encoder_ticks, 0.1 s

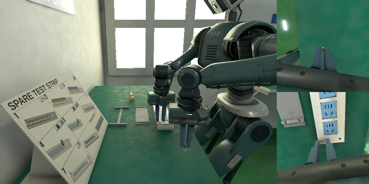R joints 56 -15 -73 75 -129 104 164, 360 159 52, 0 -1 -100, -99 -11 0, 15. L joints 73 93 -88 124 -97 77 114, 310 400 87, 0 -1 -100, 99 -13 0, 8. Torso joints 387. Base. Camera 453 887 402, 0 -96 -30, -100 0 0
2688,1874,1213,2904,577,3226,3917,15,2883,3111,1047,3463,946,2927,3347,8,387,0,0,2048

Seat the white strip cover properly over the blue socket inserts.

2685,1876,1211,2902,575,3221,3914,15,2883,3110,1047,3463,946,2927,3348,0,387,0,0,2048
